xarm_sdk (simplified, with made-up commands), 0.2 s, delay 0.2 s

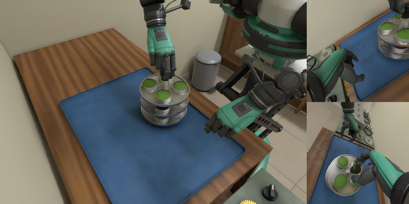R 532 -13 1025, -1 -2 -100, 22 98 -2, 43, tips 15 18 124, 24 76 125, 6 75 125, -10 40 62, -21 39 57. L 471 202 935, -1 -25 -97, -100 0 1, 31, tips 15 -15 124, 15 -79 125, 6 -43 74, -9 -40 66, -21 -39 60. Camera 814 461 1410, -32 -64 -69, -89 45 -1
right.set_servo_cartesian([531.7, -13.1, 1024.8, -179.0, -0.6, 167.3])
right.set_gripper_position(382)
right.move_thumb(15.0, 17.6, 124.4)
right.move_index(23.9, 76.0, 125.2)
right.move_middle(6.0, 75.5, 125.1)
right.move_ring(-10.0, 40.3, 62.1)
right.move_little(-21.3, 38.5, 57.1)
left.set_servo_cartesian([470.7, 201.9, 934.9, 179.2, -14.7, -89.8])
left.set_gripper_position(278)
left.move_thumb(15.1, -14.8, 124.0)
left.move_index(15.2, -79.2, 125.3)
left.move_middle(6.0, -43.3, 74.3)
left.move_ring(-9.4, -40.2, 66.0)
left.move_little(-20.9, -39.0, 59.9)

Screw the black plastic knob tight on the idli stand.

right.set_servo_cartesian([532.4, -11.4, 1024.1, -180.3, -0.5, 212.9])
right.set_gripper_position(324)
right.move_thumb(15.1, 23.2, 124.3)
right.move_index(23.9, 70.4, 125.2)
right.move_middle(6.0, 70.5, 125.1)
right.move_ring(-10.0, 40.3, 66.4)
right.move_little(-21.4, 38.8, 59.8)
left.set_servo_cartesian([470.9, 202.1, 934.7, 179.2, -14.7, -89.8])
left.set_gripper_position(280)
left.move_thumb(15.2, -14.7, 124.0)
left.move_index(15.2, -78.9, 125.3)
left.move_middle(5.9, -43.5, 73.8)
left.move_ring(-9.5, -40.4, 65.8)
left.move_little(-20.7, -39.0, 59.9)
